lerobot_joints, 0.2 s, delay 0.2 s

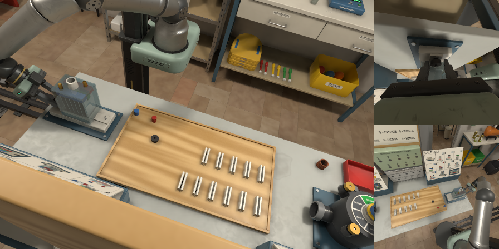R joints 114 61 -29 72 43 96 14, -227 -455 55, 67 16 -73, -24 97 -1, 36. Torso joints 575. Base. Camera 296 -895 757, -7 59 -81, 95 28 13
{"j1.pos": 114.3, "j2.pos": 61.0, "j3.pos": -28.5, "j4.pos": 72.0, "j5.pos": 43.2, "j6.pos": 96.1, "j7.pos": 14.3, "grip.pos": 33, "t1.pos": 575.4, "forward.pos": 0.0, "left.pos": 0.0, "turn_left.pos": 0.0}

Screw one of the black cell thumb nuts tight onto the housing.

{"j1.pos": 107.0, "j2.pos": 66.1, "j3.pos": -26.7, "j4.pos": 59.4, "j5.pos": 16.7, "j6.pos": 102.0, "j7.pos": -14.7, "grip.pos": 33, "t1.pos": 575.4, "forward.pos": 0.1, "left.pos": 0.0, "turn_left.pos": 0.0}
